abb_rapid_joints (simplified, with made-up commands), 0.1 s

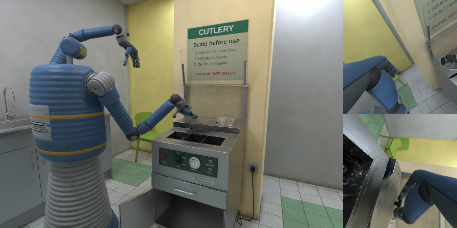R joints 31 -1 -134 116 27 90 66, 698 -624 885, 68 -55 -48, 63 78 0, 14, tips 26 47 197, 29 101 199, 11 72 101, -19 69 90. L joints 148 12 74 82 112 82 -114, 599 -44 1333, 0 0 -100, -100 0 0, 154, tips 26 17 196, 37 -167 198, 7 -168 200, -22 -169 194. Torso joints 298. Camera -804 -1235 1147, 87 48 -15, 48 -88 0
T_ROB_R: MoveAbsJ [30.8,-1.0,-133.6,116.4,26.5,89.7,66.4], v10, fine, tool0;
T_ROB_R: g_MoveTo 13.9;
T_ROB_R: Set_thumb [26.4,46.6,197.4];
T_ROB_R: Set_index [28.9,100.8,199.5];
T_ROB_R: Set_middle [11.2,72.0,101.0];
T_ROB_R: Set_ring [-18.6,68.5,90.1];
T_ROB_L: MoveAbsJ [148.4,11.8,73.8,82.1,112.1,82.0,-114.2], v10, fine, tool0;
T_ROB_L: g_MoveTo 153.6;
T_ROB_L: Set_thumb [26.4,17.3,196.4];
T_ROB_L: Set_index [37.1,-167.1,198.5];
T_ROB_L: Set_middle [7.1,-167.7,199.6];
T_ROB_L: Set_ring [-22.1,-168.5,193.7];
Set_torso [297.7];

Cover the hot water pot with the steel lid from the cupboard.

T_ROB_R: MoveAbsJ [38.2,-5.9,-132.0,109.6,20.3,87.8,58.9], v400, fine, tool0;
T_ROB_R: g_MoveTo 0.5;
T_ROB_R: Set_thumb [27.4,72.5,189.4];
T_ROB_R: Set_index [32.9,75.2,190.7];
T_ROB_R: Set_middle [11.2,72.0,101.5];
T_ROB_R: Set_ring [-18.5,68.2,90.3];
T_ROB_L: MoveAbsJ [148.4,11.7,73.9,82.0,112.3,82.1,-114.3], v10, fine, tool0;
